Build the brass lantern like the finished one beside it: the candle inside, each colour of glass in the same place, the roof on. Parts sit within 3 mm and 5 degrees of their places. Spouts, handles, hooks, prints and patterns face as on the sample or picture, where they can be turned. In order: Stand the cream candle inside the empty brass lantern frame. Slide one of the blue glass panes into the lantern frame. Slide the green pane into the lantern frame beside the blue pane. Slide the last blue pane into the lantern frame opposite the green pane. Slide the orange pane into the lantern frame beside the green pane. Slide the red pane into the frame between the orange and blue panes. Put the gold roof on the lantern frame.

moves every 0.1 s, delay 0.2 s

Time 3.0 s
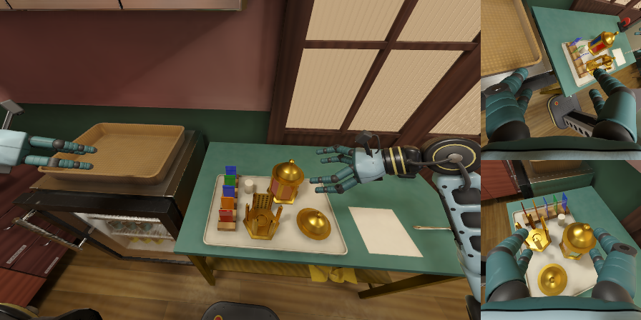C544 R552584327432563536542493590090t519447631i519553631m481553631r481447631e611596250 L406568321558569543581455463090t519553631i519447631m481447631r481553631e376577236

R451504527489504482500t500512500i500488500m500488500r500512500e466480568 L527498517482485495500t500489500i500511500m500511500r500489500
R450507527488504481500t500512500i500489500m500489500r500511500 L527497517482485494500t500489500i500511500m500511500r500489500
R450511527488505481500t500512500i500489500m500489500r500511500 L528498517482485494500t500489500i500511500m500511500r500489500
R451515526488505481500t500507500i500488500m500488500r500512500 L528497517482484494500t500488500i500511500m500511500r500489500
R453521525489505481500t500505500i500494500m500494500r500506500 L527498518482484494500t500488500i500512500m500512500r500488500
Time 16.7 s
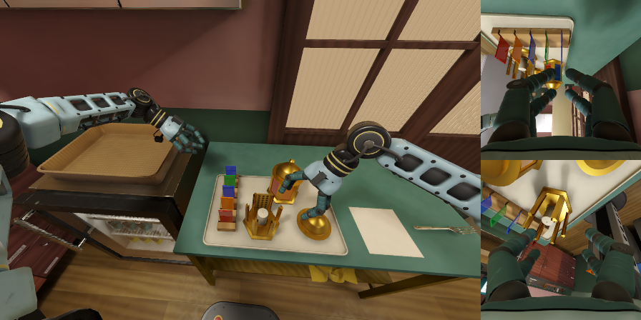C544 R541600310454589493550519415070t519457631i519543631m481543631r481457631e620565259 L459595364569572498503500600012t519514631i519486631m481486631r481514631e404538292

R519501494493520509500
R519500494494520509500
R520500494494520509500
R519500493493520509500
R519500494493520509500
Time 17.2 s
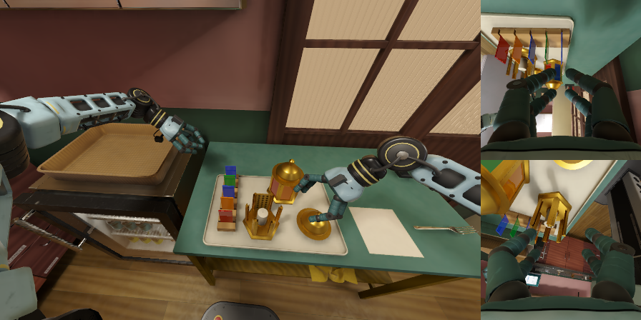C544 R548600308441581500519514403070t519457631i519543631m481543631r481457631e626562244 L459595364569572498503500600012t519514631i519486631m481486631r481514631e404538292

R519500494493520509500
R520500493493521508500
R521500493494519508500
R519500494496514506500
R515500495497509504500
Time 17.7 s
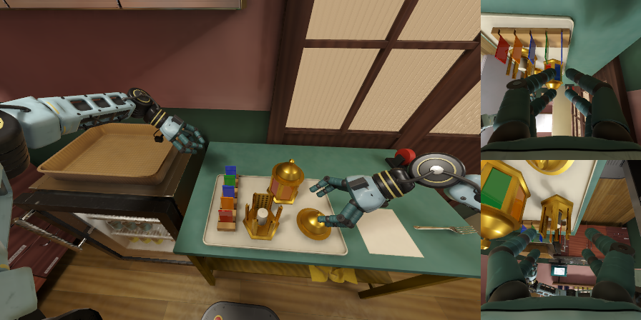C544 R557600306433573512487504401070t519457631i519543631m481543631r481457631e628556229 L459595364569572498503500600012t519514631i519486631m481486631r481514631e404538292

hold
R504500498
hold
hold
hold
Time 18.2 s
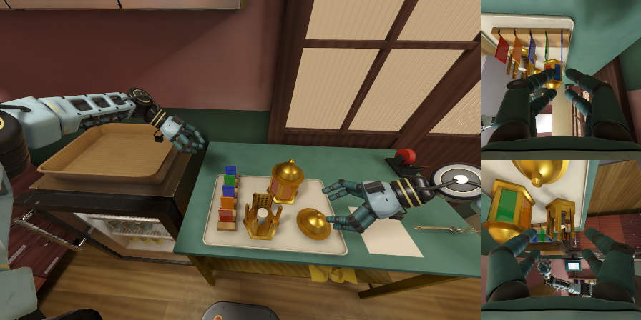C544 R562600305431571517476500403070t519457631i519543631m481543631r481457631e628553224 L459595364569572498503500600012t519514631i519486631m481486631r481514631e404538292

hold
hold
R498499498
hold
hold
R499499499
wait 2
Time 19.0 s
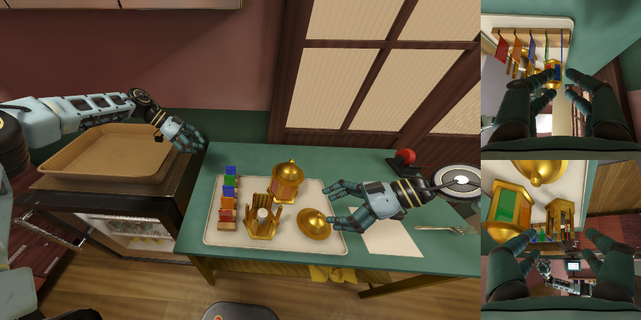C544 R561600304431571517476500403070t519457631i519543631m481543631r481457631e628553224 L459595364569572498503500600012t519514631i519486631m481486631r481514631e404538292

L498499499
L493496498500499500500
L483492497501497500500
L470486494501495500500
L458481490501494500500
L447477485500492499500e472490472
L440476478499490497500e467492464
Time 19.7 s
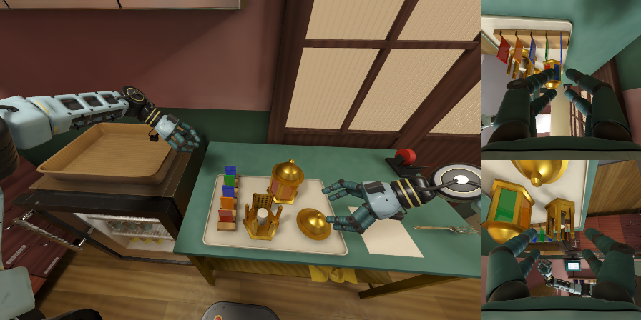C544 R561600304431571516476500403070t519457631i519543631m481543631r481457631e628553224 L453592363569572501499499600012t519514631i519486631m481486631r481514631e399536287

L437477470498489494500e463497456
L439480462498489491500e461506449
L448485454498491487500e461518444
L462491448497494482500e464532443
L481497446497498477500e470547447
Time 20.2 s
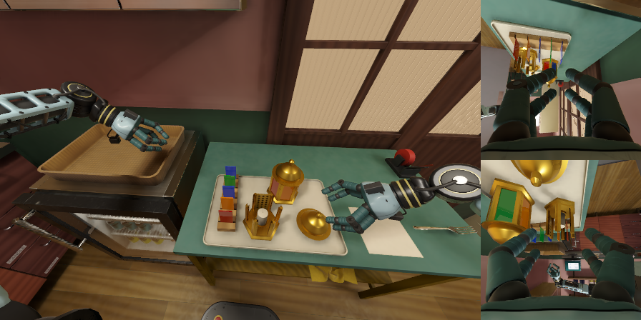C544 R561601305431571517476500403070t519457631i519543631m481543631r481457631e628553225 L428583352573567512484501599012t519514631i519486631m481486631r481514631e383536267

L496503452499500475500e478560456
L500513469501499478500
L496529490501495484500e499569483
L496544507498493491500e509574499
L510553520495495495500e519575517
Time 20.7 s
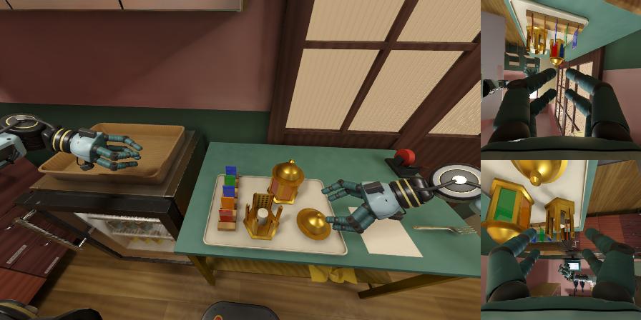C544 R562601305431571517476500403070t519457631i519543631m481543631r481457631e628553225 L421584335590541516479508598012t519514631i519486631m481486631r481514631e374560249

L532553529493499498500e528566533
L554546535493503501500e536554545
L572535537495507505500e542542554
L584522536497510508500e546527559
L590510534500512512500e549514561
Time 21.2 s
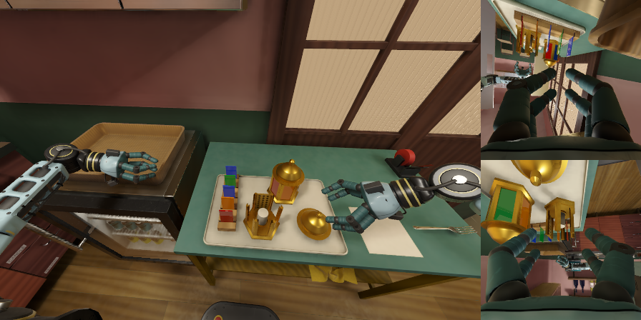C544 R562600305431571517476500403070t519457631i519543631m481543631r481457631e628553225 L431605345592537516477516596012t519514631i519486631m481486631r481514631e386588262

L590498530502513514500
L587491526504513515500
L579484521506511517500
L569481516508509517500
L557480511509508516500
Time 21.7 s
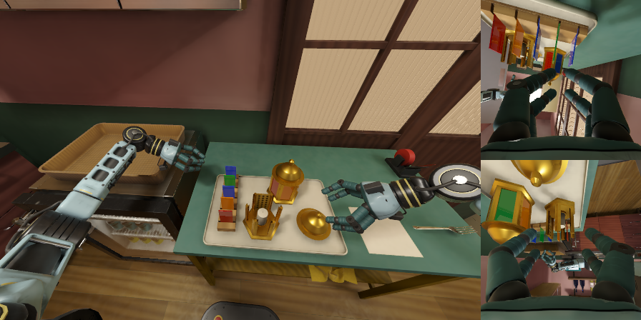C544 R561601305431571516476500403070t519457631i519543631m481543631r481457631e628553225 L468608358585553498494514599012t519514631i519486631m481486631r481514631e407588287

L545481508509506514500
L534484505507504511500
L523488503505502508500
L512493501503501504500
hold
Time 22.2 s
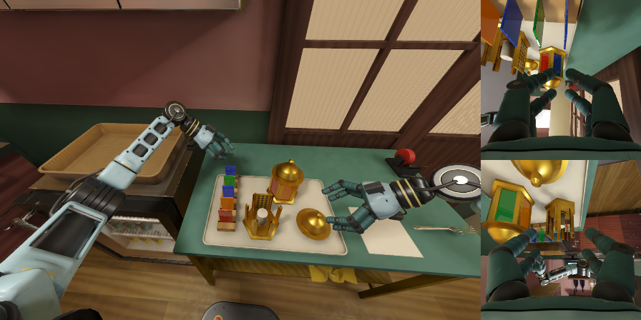C544 R561601304431571517476500403070t519457631i519543631m481543631r481457631e628553224 L490600363570571497503502600012t519514631i519486631m481486631r481514631e419580298

L500499499501500500500
hold
hold
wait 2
L498499499
L497500499
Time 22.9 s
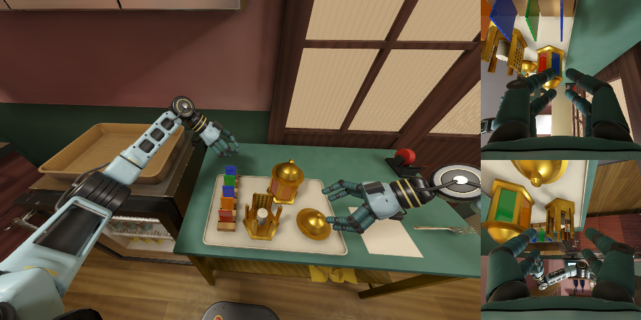C544 R561600304431571517476500403070t519457631i519543631m481543631r481457631e628553224 L492600363569572498503500600012t519514631i519486631m481486631r481514631e420580298

hold
L498500499
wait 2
L499505499
L499513499
L499526499
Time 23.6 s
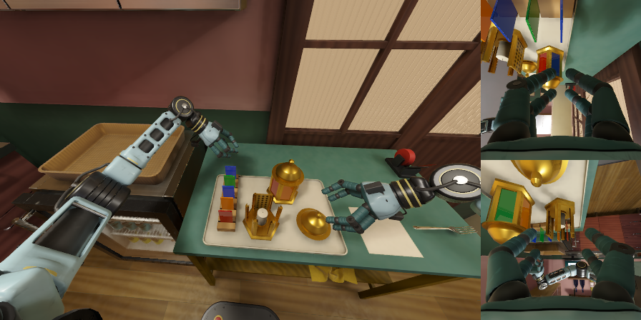C544 R561600304431571517476500403070t519457631i519543631m481543631r481457631e628553224 L491600364569572498503500600012t519514631i519486631m481486631r481514631e420580298

L499536499
L499541499
L499539499t500495500i500504500m500504500r500496500
L499530499
L499520499t500495500i500504500m500504500r500496500
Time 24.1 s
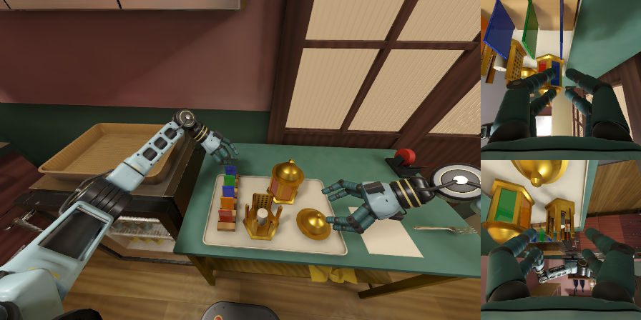C544 R561600304431571517476500403070t519457631i519543631m481543631r481457631e628553224 L491613364569572497503500600012t519514631i519486631m481486631r481514631e420585296

Lt500495500i500504500m500504500r500496500
Lt500495500i500504500m500504500r500496500
Li500504500m500504500r500496500
L499500499t500501500i500499500m500504500r500496500
Lt500497498i500504498m500502499r500498499
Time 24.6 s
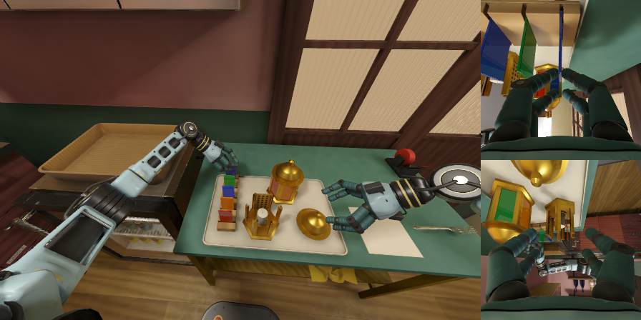C544 R561600304431571517476500403070t519457631i519543631m481543631r481457631e628553225 L491620364569572498503500600001t519507631i519490631m481491631r481509631e421587295

L499499499t500493496i500510495m500507496r500493496
L499493499t500489495i500516493m500513493r500487493
L499485499t500489495i500517492m500514492r500486492
L499471499m500513493r500487493
L499459498500502500500
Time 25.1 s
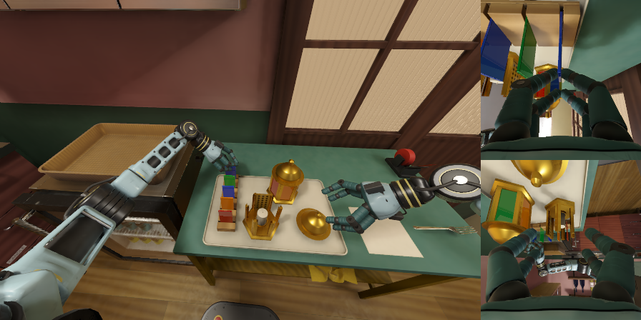C544 R561601304431571517476500403070t519457631i519543631m481543631r481457631e628553224 L491619364569572498503500600000t519506630i519491631m481494630r481506630e421586295

L499450498501508501500
L500444498501515502500
L502443497502520502500
L505447493502522502500
L512460484502521502500
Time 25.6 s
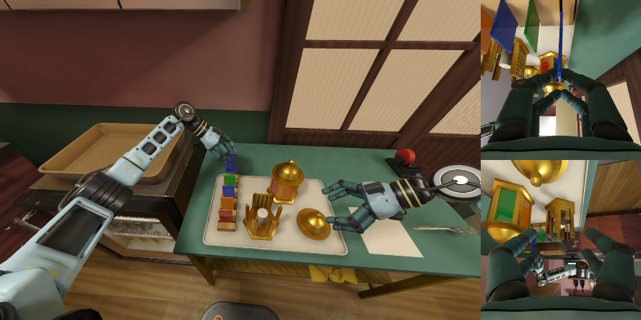C544 R561600304431571517476500403070t519457631i519543631m481543631r481457631e628553225 L491600363568573491514499599000t519506630i519491631m481494630r481506630e424575301

L519473475501520503500
L527486466501521503500
L533494461502522503500
L536498457502524503500
L537499455502524503500
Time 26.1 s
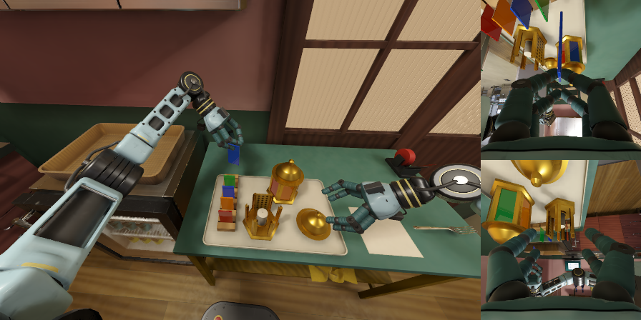C544 R561600304431571517476500403070t519457631i519543631m481543631r481457631e628553224 L498587354559576473544498590000t519506630i519491631m481494630r481506630e433568304

L537499455502524502500e525495503
L537500455501524502500e524489502
L536500456501524503500e527486501
L534499457501523503500e528485500
L531499461502520502500e528487500
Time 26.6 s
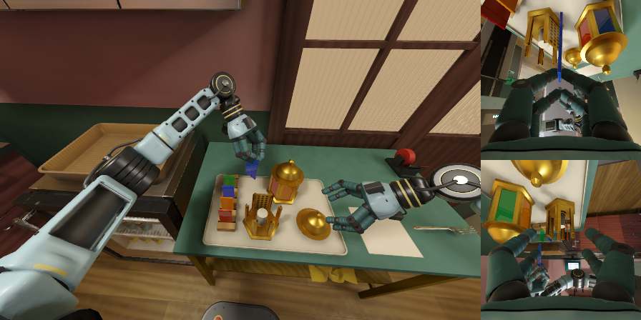C544 R561601304431571517476500403070t519457631i519543631m481543631r481457631e627553224 L515587335543579457573498569000t519506630i519491631m481494630r481506630e443565305

L527500466501517501500
L522502471501512501500
L519505476500508501500
L513508482
L508509489500502500500
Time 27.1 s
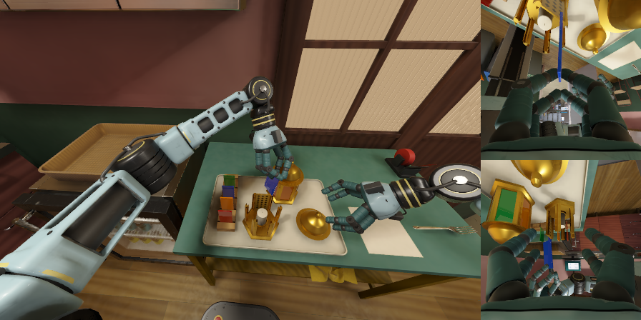C544 R561601304431571517476500403070t519457631i519543631m481543631r481457631e627553225 L527587320527581449588500547000t519506630i519491631m481494630r481506630e452562305

L503506494
L500503497
hold
hold
hold
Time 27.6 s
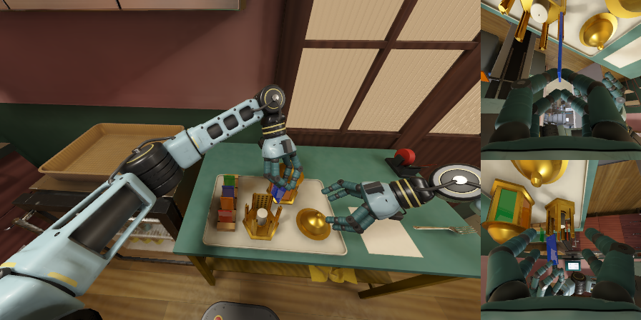C544 R561601304431571517476500403070t519457631i519543631m481543631r481457631e627553225 L530590317525581448590500544000t519506630i519491631m481494630r481506630e454564304

L499503499
L499506498501501501500
L501506495
L503503491
L505500491
L505500494
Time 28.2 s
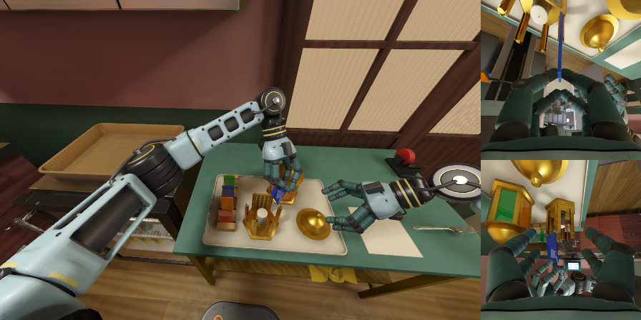C544 R561601304431571517476500403070t519457631i519543631m481543631r481457631e627553225 L531592316524582448590501544000t519506630i519491631m481494630r481506630e454564304

L503501497
L499502498499500500500
L496504501498500499500
L495506504497500498500
L496505504497500498500
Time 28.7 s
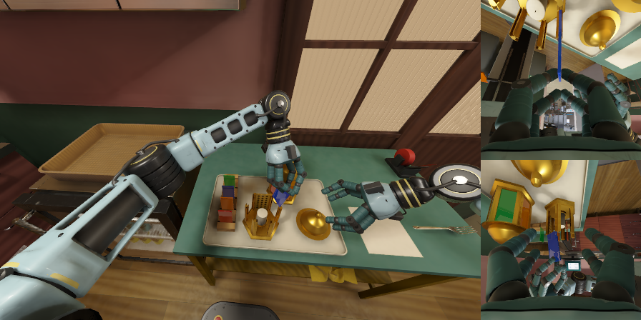C544 R561601305431571517476500403070t519457631i519543631m481543631r481457631e627553225 L532593315524582448590501544000t519506630i519491631m481494630r481506630e455565304

L497503502
hold
hold
hold
L497506503496500498500t500491496i500517491
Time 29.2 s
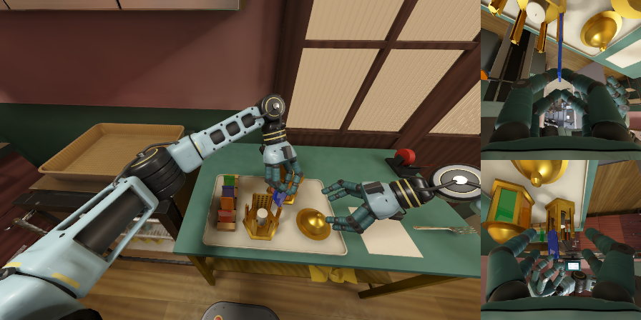C544 R561601304431571517476500403070t519457631i519543631m481543631r481457631e627553225 L531595316526580445590501544000t519506630i519491631m481494630r481506630e455566304

L495514507492500497500
L495525508491500496500
L495532506493500497500
L497535502
L498535500
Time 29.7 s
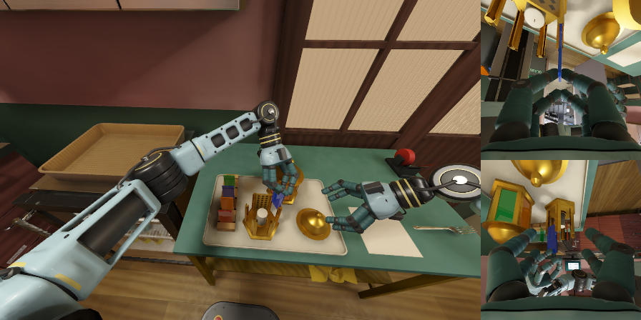C544 R561601304431571517476500403070t519457631i519543631m481543631r481457631e627553225 L530602318528573438590502543000t519506630i519491630m481494630r481506630e456570303

L498531499
L498527498t500493497i500513494m500510495r500490495
L499519499t500498499i500504498m500503498r500497498
L499513499t500501500i500499500m500499500r500501500
Lt500503500i500497500m500497500r500503500
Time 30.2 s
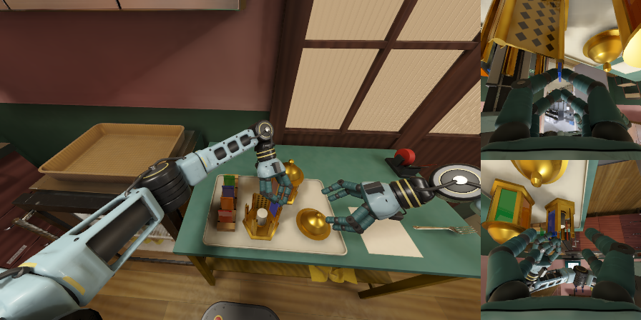C544 R561601304431571517476500403070t519457631i519543631m481543631r481457631e627553225 L530615318529572437590502543000t519506631i519491631m481494630r481506630e457575301

Lt500505500i500495500m500495500r500505500
Lt500507500i500494500m500495501r500505501
Li500497500m500495501r500505501
Lm500496501r500504501
hold
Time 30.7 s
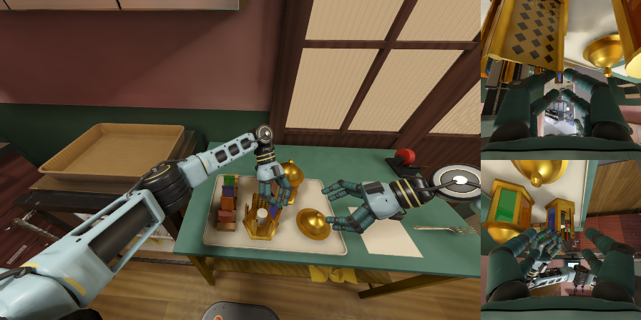C544 R561601304431571517476500403070t519457631i519543631m481543631r481457631e627553225 L530616319529572437590502543012t519513631i519485631m481489630r481511630e457575301

L499494499
L498487499
L496478500500498500500
L492473503500495500500
L485476509500489499500m500499500
L477483515500484499500
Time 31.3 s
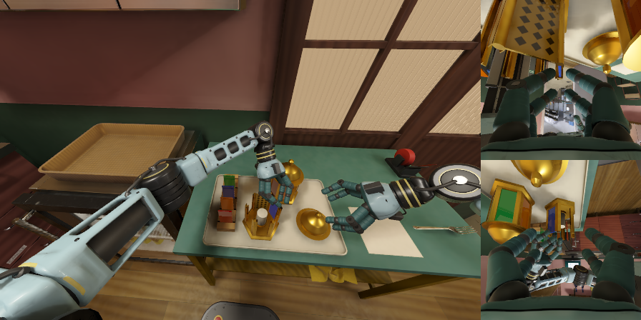C544 R561601304431571517476500403070t519457631i519543631m481543631r481457631e627553225 L530612319530573438589502545014t519515631i519485631m481486631r481514631e455574302

L472491520500480499500
L470495521499478499500
L469498521499478499500
L469499521500478499500
L469500522500478499500
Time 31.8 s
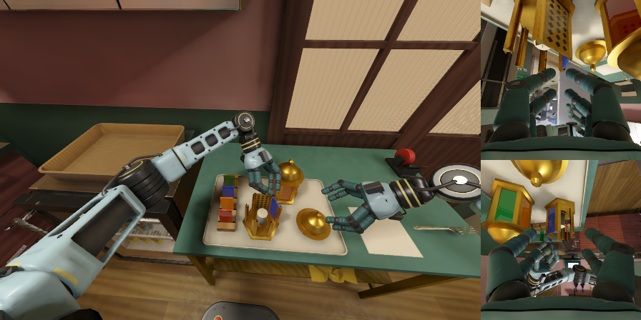C544 R561601304431571517476500403070t519457631i519543631m481543631r481457631e628553224 L520606327545572448575501566014t519515631i519485631m481485631r481514631e438576303

L470499522500478499500
L470499522500478499500
L470499522500478500500
L469500522500477500500
L469500521500478499500
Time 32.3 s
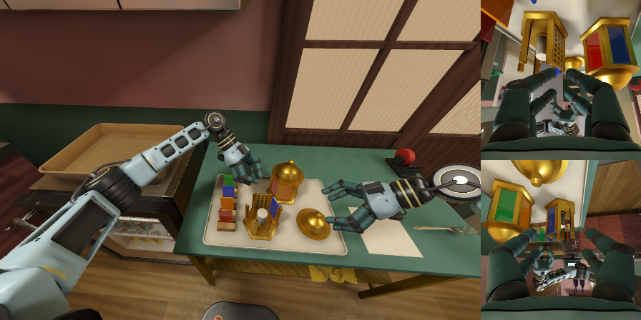C544 R561601304431571517476500403070t519457631i519543631m481543631r481457631e628553224 L508606337561572466549500587014t519515631i519485631m481485631r481514631e422578299

L469501522500478499500
L470504521500478499500
L473509519500480499500
L477514516500483499500
L485515510500488500500
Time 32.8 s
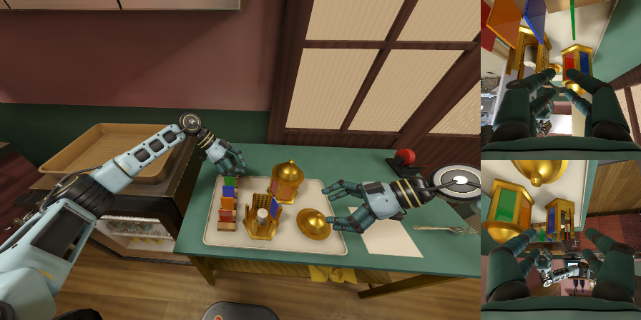C544 R561601305431571517476500403070t519457631i519543631m481543631r481457631e628553225 L496607347569571488518500598014t519515631i519485631m481485631r481514631e409579294

L492514505
hold
L499504500500499500500
L499501499
hold
